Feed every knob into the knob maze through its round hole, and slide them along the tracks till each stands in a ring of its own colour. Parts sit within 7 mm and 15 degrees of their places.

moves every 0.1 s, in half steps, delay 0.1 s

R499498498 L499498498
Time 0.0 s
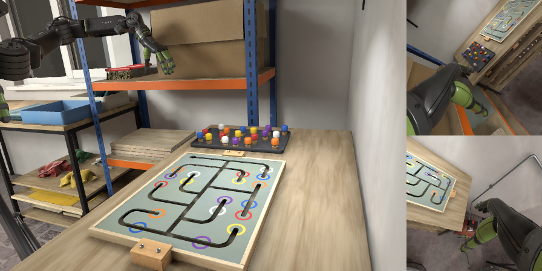C518 R413519357501600500580500440096t515488623i521606624m504606625r487607622l472604602e335489322 L447524536499600500420500560096t515512623i521394624m504394625r487393622l472396602e355478544

L500496497
L509492485499504496500
L522486470499508488500e512498499
L536478449498514481500e518494496
L550468428496518475500e526494495
L561460406492522471500e535494493
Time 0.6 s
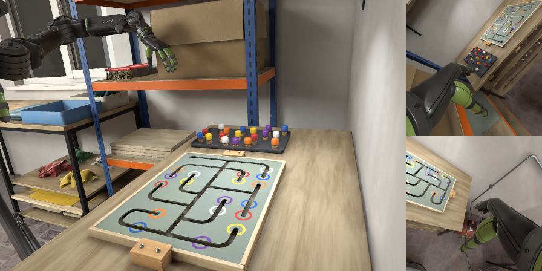C518 R413519357501600500580500440096t515488623i521606624m504606625r487607622l472604602e335489322 L454520529509600498425508566096t515512623i521394624m504394625r487393622l472396602e359477544

L566454387490524465500e541494491
L567448369486526460500e547496489
L562444355481526456500e549498487
L556440344478524456500e553504486
L548436338475520456500e559510484
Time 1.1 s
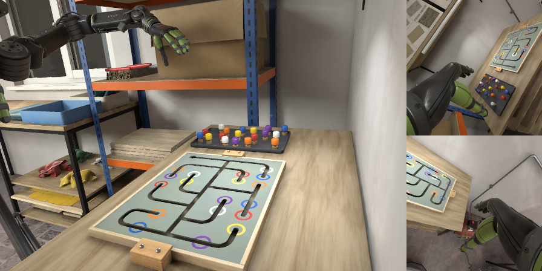C518 R413519356501600500580500440096t515488623i521606624m504606625r487607622l472604602e336489322 L471509499537591483447535577096t515512623i521394624m504394625r487393622l472396602e369475541

L538436341471514457500e558514483
L527440349468508462500e559520482
L518448364467500470500e559528482
L511458382467492477500e556536481
L506472401469486486500e554542481
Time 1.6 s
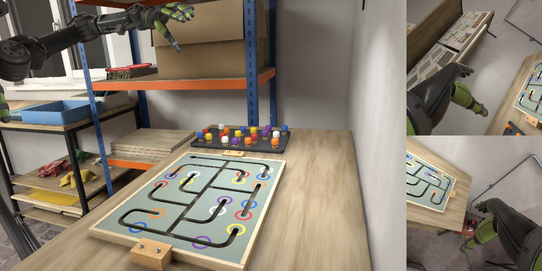C518 R413519356501600500580500440096t515488623i521606624m504606625r487607622l472604602e336489322 L483492454564564457473571566096t515512623i521394624m504394625r487393622l472396602e387480535

L501488420472480494500e549548482
L497508441480476503500e545552483
L494526459487474513500e539558485
L489542473495474519500e533556484
L480558485501476524500e525552486
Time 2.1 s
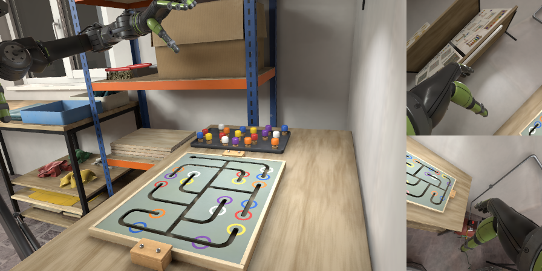C518 R413519356501600500580500440096t515488623i521606624m504606625r487607622l472604602e336489322 L483494437571558460460580545096t515512623i521394624m504394625r487393622l472396602e399493531

L471566495507480528500e518548491
L464570503513482530500e512548493
Re500500500 L458570508517486532500e508546494
Re501500502 L454570513519490531500e502542496
L453564514518494529500e499536498
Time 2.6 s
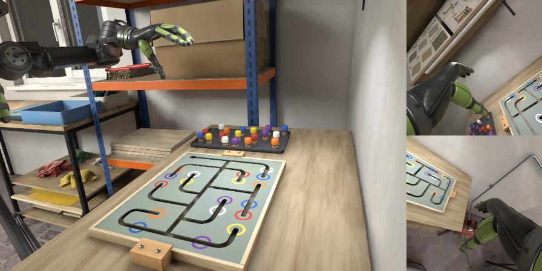C518 R413519356501600500580500440096t515488623i521606624m504606625r487607622l472604602e336489322 L476511437560576476436564543096t515512623i521394624m504394625r487393622l472396602e401503529

L454554516517498525500e496532498
L458544515516500520500e496526498
L464534513514500517500e497518500
L472522509510500513500e499512498
L481512505506500508500e498506501
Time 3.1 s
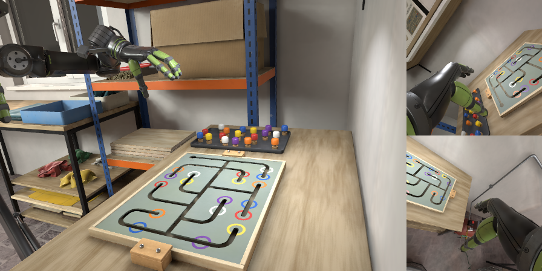C518 R413519356501600500580500440096t515488623i521606624m504606625r487607622l472604602e336489322 L463527442541591491422540549096t515512623i521394624m504394625r487393622l472396602e400512529

L491504502e498502501
L497500500501500502500
hold
hold
L497496500
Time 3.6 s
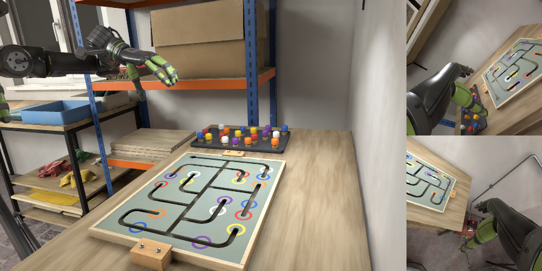C518 R413519356501600500580500440096t515488623i521606624m504606625r487607622l472604602e336489322 L462529443538592493421536550096t515512623i521394624m504394625r487393622l472396602e400512529

hold
B501501499
B506508493
B515519484
B525530474
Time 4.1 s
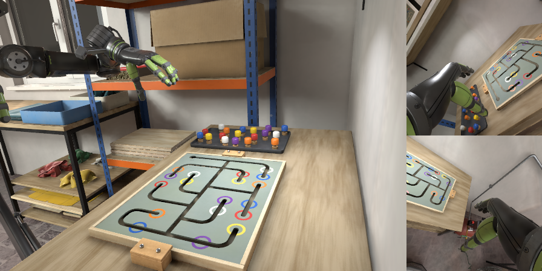C518 R413519356501600500580499440096t515488623i521606624m504606625r487607622l472604602e336489322 L462528442538592493422537550096t515512623i521394624m504394625r487393622l472396602e402512529

B533538467
R510504500 B538543462
B540545459
B538544460
B534540464
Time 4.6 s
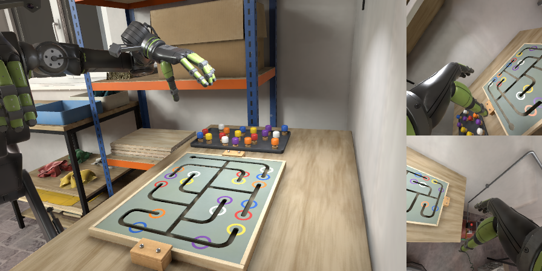C518 R432519348500600500570500429096t515488623i521606624m504606625r487607622l472604602e352489325 L493529426536592487429536561096t515512623i521394624m504394625r487393622l472396602e449512519

B528532471
B520523479
B510512489
hold
hold
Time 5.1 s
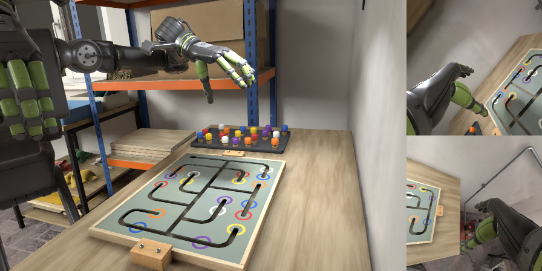C518 R442520341500600500564500424096t515488623i521606624m504606625r487607622l472604602e357489325 L509529414535592484435536566096t515512623i521394624m504394625r487393622l472396602e468511512

hold
hold
hold
hold
hold
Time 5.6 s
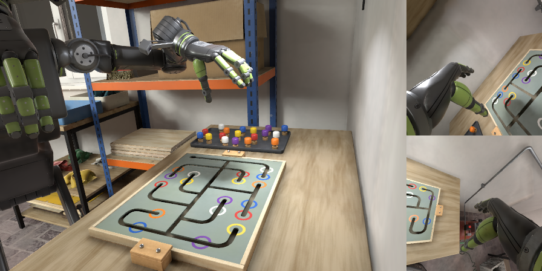C518 R441519341500600500565500424096t515488623i521606624m504606625r487607622l472604602e358489325 L508529414535592484434536566096t515512623i521394624m504394625r487393622l472396602e468512512

hold
R496496501
R498486501e504488502 L498486501e500490500
R498470501e504472502 L500470500e500472500
R497454500e501458502 L499454498e500458500
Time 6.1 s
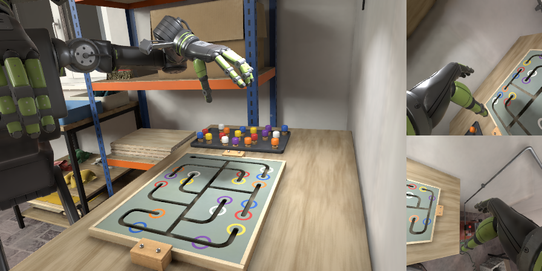C518 R441517342501600500565500424096t515488623i521606624m504606625r487607622l472604602e358486325 L508527415536592484435536566096t515512623i521394624m504394625r487393622l472396602e468509512

R497448500e501452502 L497446500e502452499
R497450500e501456502 L496450501e500454500
R496458501e503460500 L496458501e500460500
R497472500e502468499 L497472500e497474500
R497488500 L497486500
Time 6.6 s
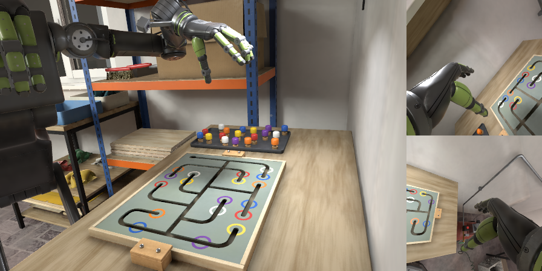C518 R441506342501600500565500424096t515488623i521606624m504606625r487607622l472604602e358477325 L508516414536592485435536566096t515512623i521394624m504394625r487393622l472396602e468499512

hold
hold
hold
hold
hold
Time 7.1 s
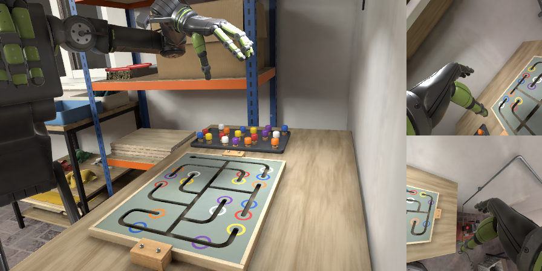C518 R441505341501600500565500424096t515488623i521606624m504606625r487607622l472604602e358475325 L508514414535592484435536566096t515512623i521394624m504394625r487393622l472396602e468498512

Lr500504501
Li501500500m501500500r500524499l501512505
Li502500500m502500500r501558481l504543504
Li502500500r502559455l507563480
Lr503537450l506550456
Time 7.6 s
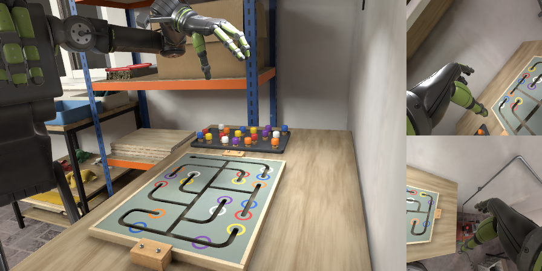C518 R441505341501600500565500424096t515488623i521606624m504606625r487607622l472604602e358475325 L508514414536592484435536566096t515512623i522395624m505394625r487438613l474426609e468498512

Lr502511468l503522458
Ll500502477
Ll500499492
L499496506t500492501i501511501m500508500r500499495l500499496
L501496524502496503500t500488501i501515501m500512500
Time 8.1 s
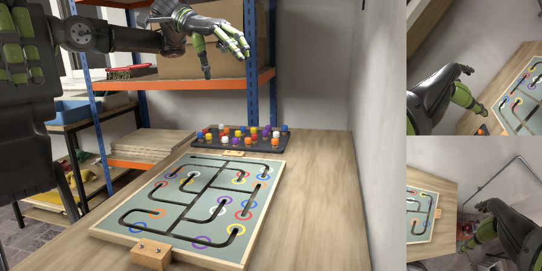C518 R441505341501600500565500424096t515488623i521606624m504606625r487607622l472604602e358475325 L508514415536592484435537566096t515510624i523397625m506396625r490461569l479462561e468499512

L507498551505492509500t500487501i500513500m500512500
L512500574505488513500t500488500i500511500m500512500
L516504592507486515500t500487500i500512500m500512500
L517510599507486515500t500487500i500513500m500512500
L518514600507486515500t500488500i500511500m500512500
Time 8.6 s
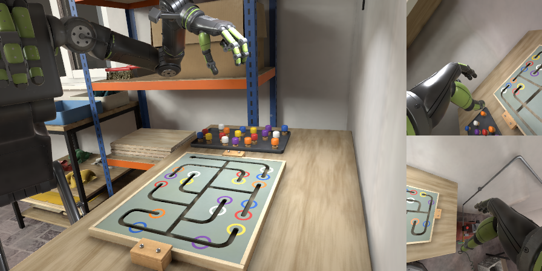C518 R441505342501600500565500424096t515488623i521606624m504606625r487607622l472604602e358475325 L512516435526596491424525560056t515489624i524420625m506416625r490460566l478461560e460517514

L518520600506484518500t500491500i500505500m500510500
L518526598506484518500t500498500i500503500m500505500
L517536593505484516500t500498500m501503500
L516544589504486515500t500498500i500503500m500502500
L515554584505486513500t500499500i500501500m500501500
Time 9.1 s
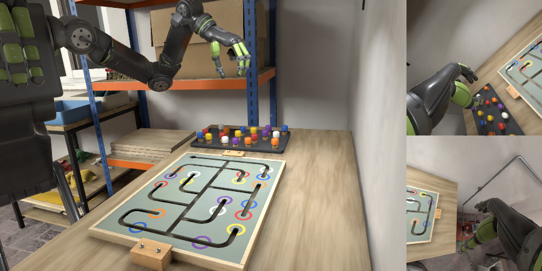C518 R441505341501600500565500424096t515488623i521606624m504606625r487607622l472604602e358475325 L516525461511599498414511550040t515482624i524427625m506426625r490460566l478461560e450528516

L514562576504488512500t500499500
L512572567503490510500i500499500e460526511
L509582557502490509500e459528509
L506590543501492507500e460530504
L505594532502494506500
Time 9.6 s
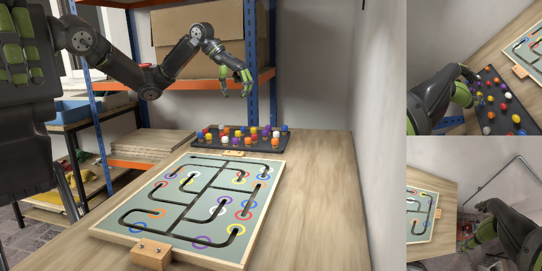C518 R441505341501600500565500424096t515488623i521606624m504606625r487607622l472604602e358475325 L519546478501600500409501542039t515481624i524427625m506426625r490460566l478461560e439536517

L503596523
L500590513501498502500
L497572505
L498546501
L498520501
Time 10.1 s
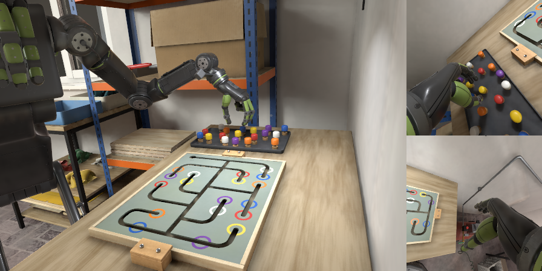C518 R441505341501600500565500424096t515488623i521606624m504606625r487607622l472604602e358475325 L520568481499600501408498540039t515481624i524427625m506426625r490460566l478461560e432542516

hold
L497496500
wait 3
L497494500
hold
L497494500
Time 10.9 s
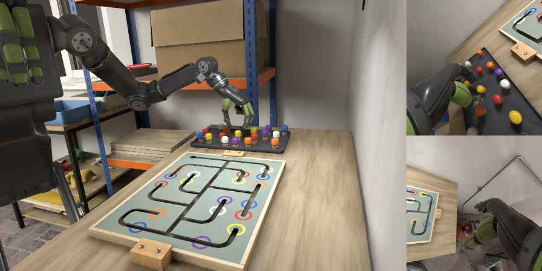C518 R441505341501600500565500424096t515488623i521606624m504606625r487607622l472604602e358475325 L520568481499600501408499540039t515481624i524427625m506426625r490460566l478461560e431543515

hold
hold
L497500500t500499500i500501500m500501500
L498516501t500488500i500512500m500512500
L500532500
L499530498t500488500i500511500m500511500
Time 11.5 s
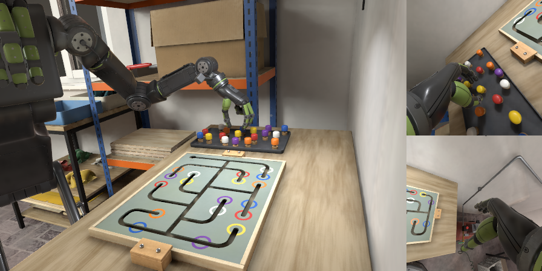C518 R441505341501600500565500424096t515488623i521606624m504606625r487607622l472604602e358475325 L520571482499600501408499540027t515475625i524433626m506432626r490460566l478461560e431543515

L497520500t500496499i499503499m500502499
L496508501t500493498i499504499m500503499r500500498l501499498
Lt501488496i499505498m500505497r500500497
Ll501500497
L498496501t501491498m500506498r500500497l500500497
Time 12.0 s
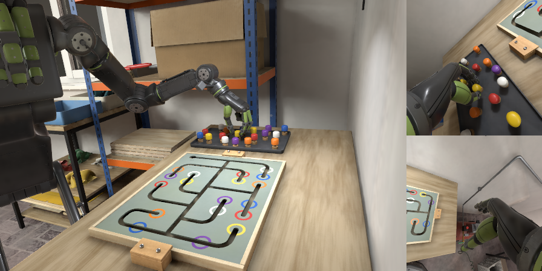C518 R441505341501600500565500424096t515488623i521606624m504606625r487607622l472604602e358475325 L520575481499600501408499540015t515468624i524439625m506438625r490460564l479460558e430544514

L498476501t500493498i499504499m500505499r500500497
L495454497r500500497l500500498
L476442476r500500497l501499498
L456444453l501499498
L439462438t501492498r500499497l500499498
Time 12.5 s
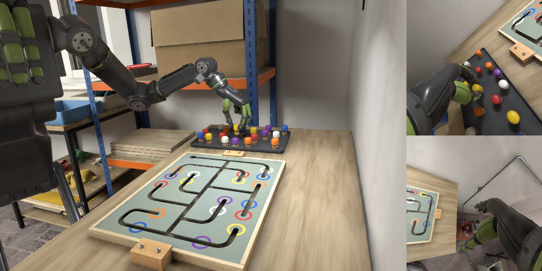C518 R441505342501600500565500424096t515488623i521606624m504606625r487607622l472604602e358475325 L518567479499600501408499540015t515469624i523439625m506438625r490460560l479460554e431543515

L429484429t501490498m500505498l500500498
L425496424t501489497i499505499m500506498l500499498
L425498424m500506497r499499499
L427500423i499506498l500499499
L428504424r499499499
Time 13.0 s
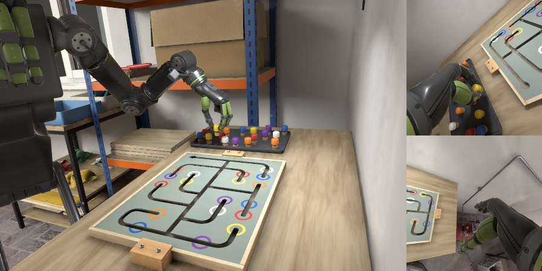C518 R441505341501600500565500424096t515488623i521606624m504606625r487607622l472604602e358475325 L498563459499600501408499540014t515468624i523439625m506438625r490459557l479459551e425548512

L429512426r500499499
L434522435
L454532455
L477536477
L489524493
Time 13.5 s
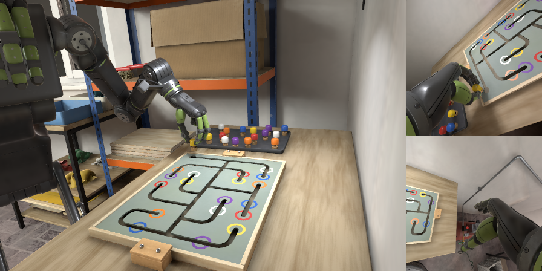C518 R441505341501600500565500424096t515488623i521606624m504606625r487607622l472604602e358475325 L484567443499600501408499540014t515468624i523440625m506438625r490458556l478458551e421552507

hold
hold
hold
L499496498
L498498497
L498506497
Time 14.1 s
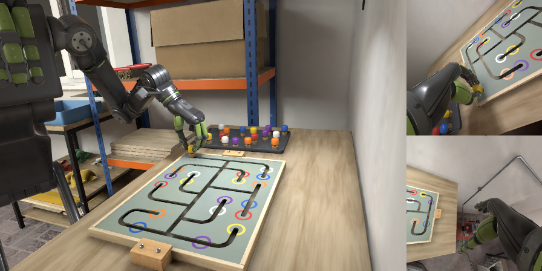C518 R441505341501600500565500424096t515488623i521606624m504606625r487607622l472604602e358475325 L483571442499600501408499540014t515468624i523440625m506438625r490458556l478458551e419553507

L499512498
L498514501
L500514500
L509508495
L523500490
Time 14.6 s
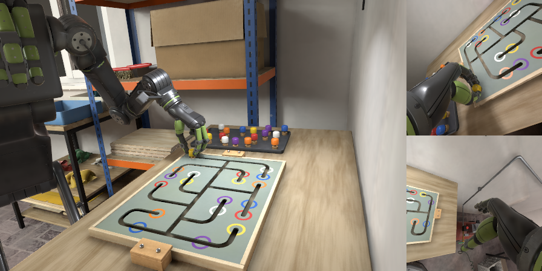C518 R441505341501600500565500424096t515488623i521606624m504606625r487607622l472604602e358475325 L483574441499600501408498540014t515468624i523440625m506438625r490458556l478458551e418554506

L540496484
L553496476t500490497i500503499m500505498r500499500
L560496473
L562498472
L560496473499498498500i499504499
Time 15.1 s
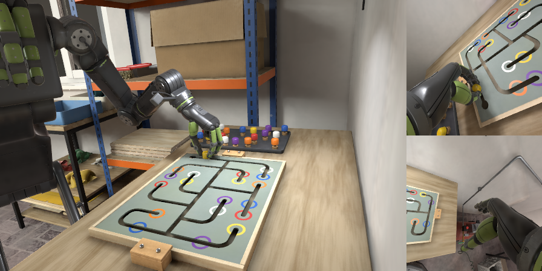C518 R441505342501600500565500424096t515488623i521606624m504606625r487607622l472604602e358475325 L495574436498600501408498540014t515468624i524439625m506438625r490457556l478458551e429554501

L556496474
L544496481t500490497
L526496485t500489497i499505499
L503496478m499506498
L486496465
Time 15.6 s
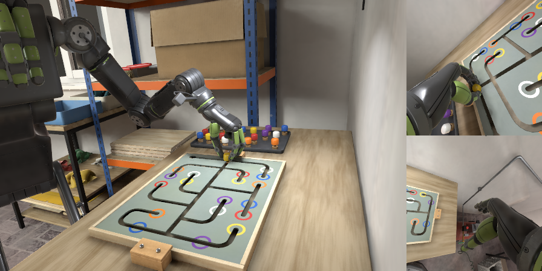C518 R441505341501600500565500424096t515488623i521606624m504606625r487607622l472604602e358475325 L508574430499600501408499540014t515468624i524439625m506438625r490457556l478458551e440553492

L477498454
L475498449
L482498464
L494498479
L520498484
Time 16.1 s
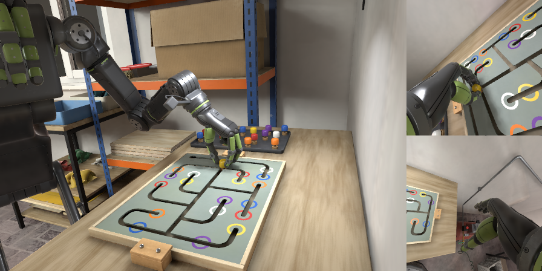C518 R441505341501600500565500424096t515488623i521606624m504606625r487607622l472604602e358475325 L504574419499600501408499540014t515468624i524440626m506438625r490457556l478458551e441555485

L544498481
L553496476
L549496475
L532498470
L510498461
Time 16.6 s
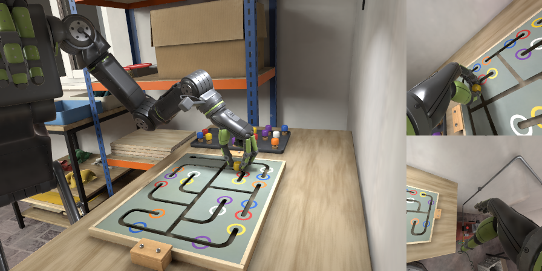C518 R441505341501600500565500424096t515488623i521606624m504606625r487607622l472604602e358475325 L515574413499600501408498540014t515468624i524440625m506438625r490457556l478458551e449552477

L490498452
L477498444
L477498454
L481498466
L489498483
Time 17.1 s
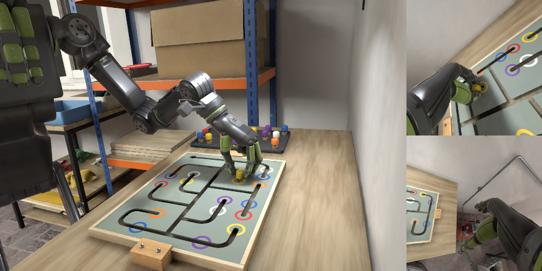C518 R441505341501600500565500424096t515488623i521606624m504606625r487607622l472604602e358475325 L513574401499600501408499540014t515468624i524440625m505438625r490457556l478458551e449553468

hold
hold
hold
hold
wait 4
Lt501494499i499502499m500503499
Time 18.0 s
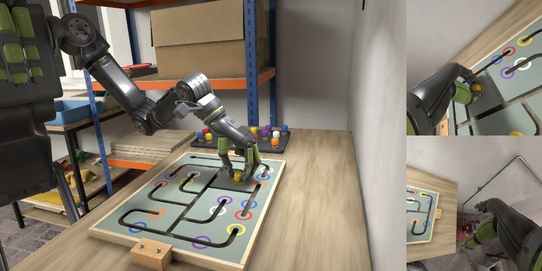C518 R441505341501600500565500424096t515488623i521606624m504606625r487607622l472604602e358475325 L512574400499600501408499540014t515468624i524440625m505438625r490457556l478458551e449553467

L498494501t499500500i500501500m500501500
L497474502t500502500i500498500m500498500
L497454512t500504500i500496500m500496500
L495456549t500510500i500487500m500489500r500501502l500501501
L491472589r500500504l501503503
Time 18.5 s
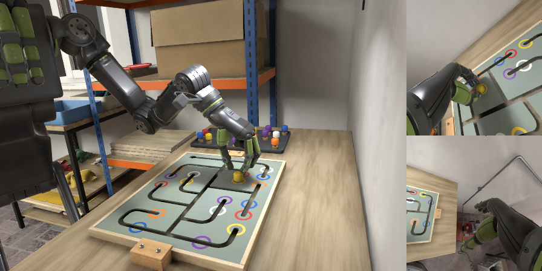C518 R441505341501600500565500424096t515488623i521606624m504606625r487607622l472604602e358475325 L512568404499600501408499540024t514473624i524434626m505433626r490457556l478458551e450552470

L490486610r500501504l500502505
L490494614t501503500m501498500r500502506
L489498613r500502505l500500502
L489498613r500501504l500500502
L491498611
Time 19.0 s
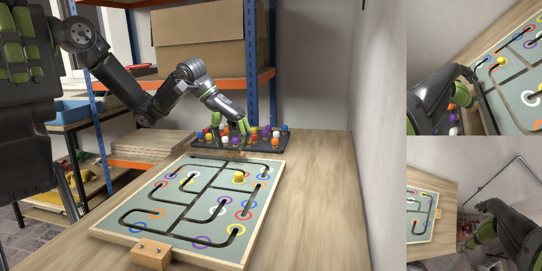C518 R441505342501600500565500424096t515488623i521606624m504606625r487607622l472604602e358475325 L510567434499600500408499540039t515480624i524426626m506426626r490460564l478461556e441552494

L492498613r500500502l500500502
L491498611
L490498614l501500502
L489498613
L490498607
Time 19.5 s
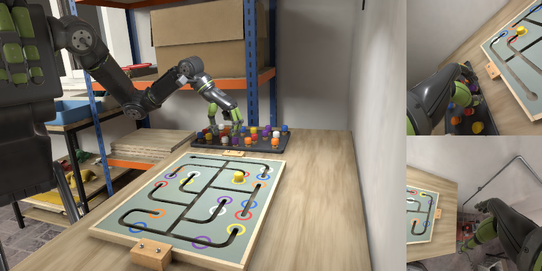C518 R441505342501600500565500424096t515488623i521606624m504606625r487607622l472604602e358475325 L507567465499600500408499540039t515480625i524426626m506426626r490460566l479461559e427549510

L491506586
L494514558
L497510528
hold
hold
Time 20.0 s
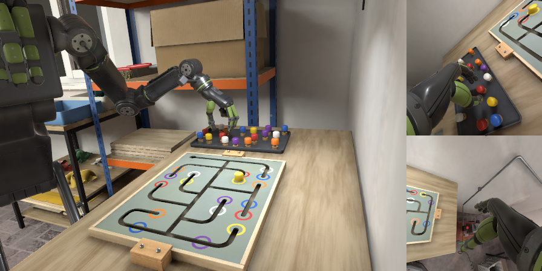C518 R441505342501600500565500424096t515488623i521606624m504606625r487607622l472604602e358475325 L506569478499600500408499539039t515480625i524426626m506426626r490460566l479461559e420547515

hold
hold
hold
L499496498
hold
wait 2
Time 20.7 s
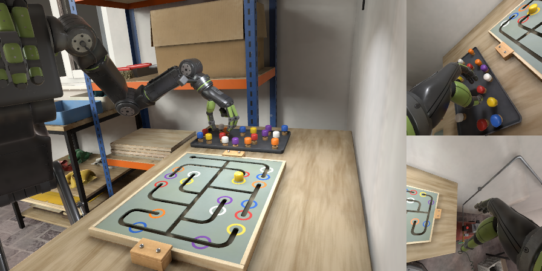C518 R441505342501600500565500424096t515488623i521606624m504606625r487607622l472604602e358475325 L506569478499600500408499539039t515480625i524426626m506426626r490460566l479461559e420547515

L497514500t500488500i500513500m500513500
L497528500
L497528500t500488500i500509500m500509500
L497518500t500496499i500505499m500504499
L497508500t500500499
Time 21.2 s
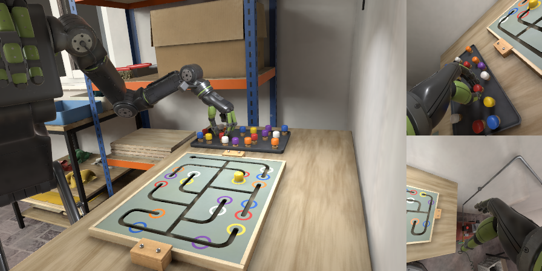C518 R441505342501600500565500424096t515488623i521606624m504606625r487607622l472604602e358475325 L506574478499600500408499539017t515469625i524438626m507438626r490460566l479461559e418549513

L497502500t500495498i499505499m500505498r500500499l500500499
Lt501489497i498506498m499506498r500500497l500500497
L497494500t501487496i498506498
L497476500t502487496i499506498m500506498r500500497l501500497
L496454495r500500497l501499498
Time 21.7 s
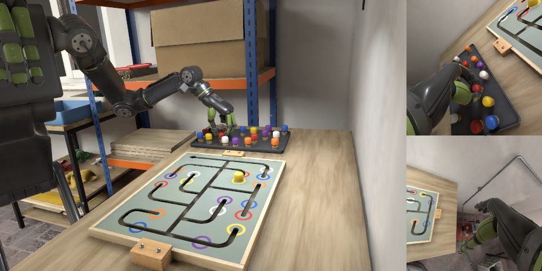C518 R441505342501600500565500424096t515488623i521606624m504606625r487607622l472604602e358475325 L506573478499600500408499539014t515469624i524439625m506440625r490460563l479461556e419548514

L482442474t501488497i499507498l501499498
L464444447r500500497l500500498
L450462427
L445484416r500500497l500500498
L441496412
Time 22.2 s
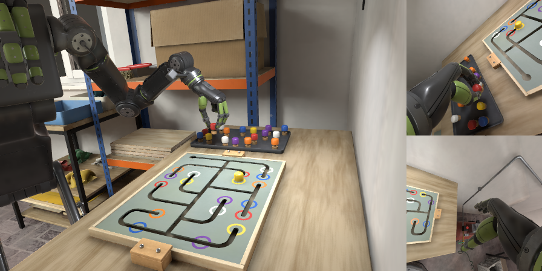C518 R441505341501600500565500424096t515488623i521606624m504606625r487607622l472604602e358475325 L497563463499600501408499539014t515469624i524439625m507440625r491460559l479460553e421549512

L441502412
L441514414r499499498l500499499
L447524422
L464532447
L481534472
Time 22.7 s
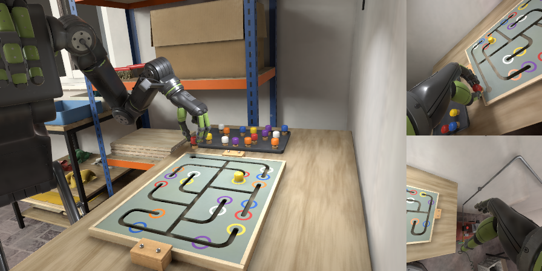C518 R441505341501600500565500424096t515488623i521606624m504606625r487607622l472604602e358475325 L484567443499600501408499539014t515469624i524439625m507440625r490459557l479459552e420554505

L493522491r500498499l500499499
L496508498
hold
hold
hold
hold
